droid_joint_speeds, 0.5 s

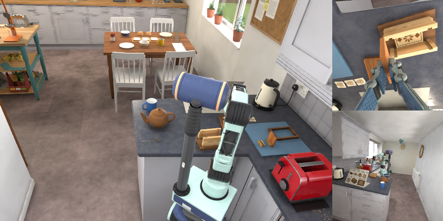R joints -20 -8 -3 117 2 54 -30, 413 125 1112, 25 11 -96, -70 70 -10, 9. Torso joints 332. Base. Camera -787 -167 2020, 69 42 -59, 56 -82 7

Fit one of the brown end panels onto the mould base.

[-0.18, -0.08, 0.29, 0.16, 0.09, -0.10, 0.40, 1.00, 0.000, 0.000, 0.000, 0.000]
